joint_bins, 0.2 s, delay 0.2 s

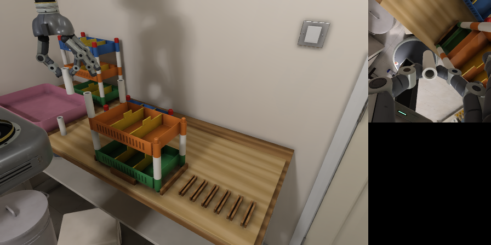R joints 23 -8 50 128 -14 66 56, 380 168 1174, 4 -4 -100, 64 -76 5, 19, tips 0 -23 175, 30 97 176, 0 19 177, -30 95 176. Torso joints 856. Camera -60 -571 1422, 74 45 -50, 53 -85 3

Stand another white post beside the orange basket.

131 119 104 128 125 140 96 8 128 128 128 128 128 128 128 128 128 128 128 128 128
